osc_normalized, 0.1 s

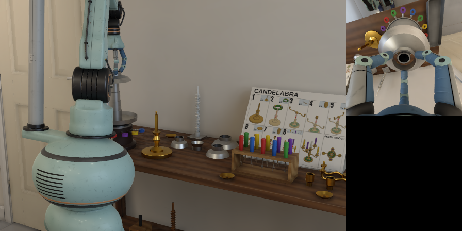R 376 215 336, -1 0 -100, 68 73 0, 53, tips 0 -35 146, 30 17 146, -29 17 146. Base. Camera -1218 -1047 626, 83 50 -24, 52 -85 0

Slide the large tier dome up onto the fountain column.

[0.000, 0.003, -0.115, 0.000, 0.000, 0.000, 0.46, 0.000, 0.000, 0.000, 0.000, 0.000, 0.000, 0.000, 0.000, 0.000, 0.000, 0.000, 0.000]
